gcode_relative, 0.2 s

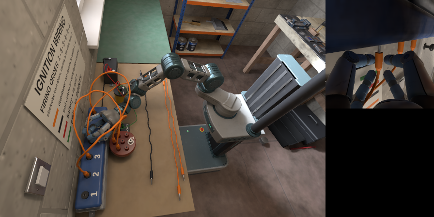R 826 140 988, 77 63 -7, -42 58 70, 33, tips 0 -26 158, 26 0 158, 0 25 157, -26 0 157. Base. Camera 638 478 1715, -20 -53 -83, -98 15 14

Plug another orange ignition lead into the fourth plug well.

G91 G1 X0.1 Y-0.3 Z1.7 A-1.9 B2.6 C-0.1 S30.5
